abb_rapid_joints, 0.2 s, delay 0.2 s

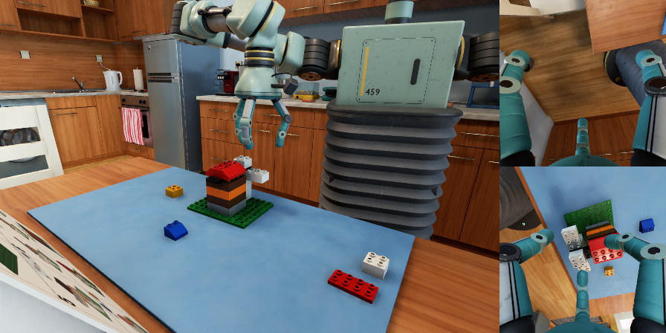R joints 116 59 -111 127 -112 100 -85, 394 -280 921, 4 -2 -100, 49 -87 3, 74, tips 0 -51 147, 34 20 143, -38 21 145. L joints 112 50 -96 95 -118 123 -87, 497 301 1010, 0 0 -100, 0 -100 0, 142, tips 0 82 147, 71 -41 147, -71 -41 147. Torso joints 277. Base. Camera 945 -98 1050, -90 -32 -31, -34 94 0
T_ROB_R: MoveAbsJ [115.8,58.7,-110.9,126.8,-112.1,100.3,-85.3], vmax, fine, tool0;
T_ROB_R: g_MoveTo 73.7;
T_ROB_R: Set_thumb [0.0,-51.4,147.1];
T_ROB_R: Set_index [34.4,20.2,142.6];
T_ROB_R: Set_middle [-37.7,21.4,145.3];
T_ROB_L: MoveAbsJ [111.9,49.8,-96.0,95.1,-117.9,123.4,-87.1], vmax, fine, tool0;
T_ROB_L: g_MoveTo 142.1;
T_ROB_L: Set_thumb [0.0,82.0,146.6];
T_ROB_L: Set_index [71.1,-41.1,146.5];
T_ROB_L: Set_middle [-71.1,-41.0,146.5];
Set_torso [276.8];
Set_base [0.0,0.0,0.0];

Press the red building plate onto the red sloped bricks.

T_ROB_R: MoveAbsJ [108.9,51.7,-107.4,121.8,-113.8,98.3,-61.6], vmax, fine, tool0;
T_ROB_R: g_MoveTo 51.2;
T_ROB_R: Set_thumb [0.0,-34.1,135.3];
T_ROB_R: Set_index [27.6,15.9,132.5];
T_ROB_R: Set_middle [-28.0,16.3,133.4];
T_ROB_L: MoveAbsJ [111.9,49.9,-96.0,95.2,-117.9,123.4,-87.1], vmax, fine, tool0;
Set_base [0.0,0.1,0.0];
